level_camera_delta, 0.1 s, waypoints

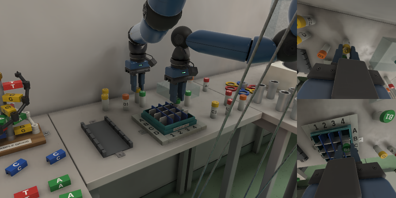R 117 363 801, 0 100 0, 84 0 55, 25. L -37 381 937, 0 100 0, 84 0 55, 26. Base. Camera 452, 1 42 91, 100 -3 0

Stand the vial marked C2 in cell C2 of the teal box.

R500510500500500500475 L500500499500500500474 B500500500
